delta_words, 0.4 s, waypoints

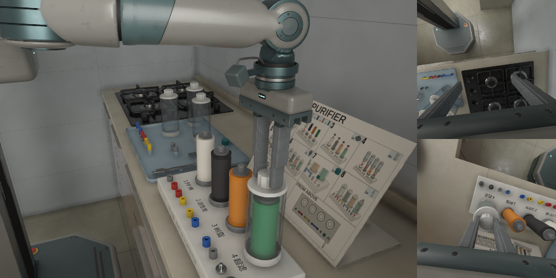R 105 299 512, 0 100 0, -50 0 87, 34. L -471 80 1528, 0 100 0, -38 0 93, 128. Base. Camera 532, 0 40 91, 100 1 0

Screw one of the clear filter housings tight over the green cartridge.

R right 1 away 1 ccw 3 open 15 L away 1 tipaway 0 B500500500
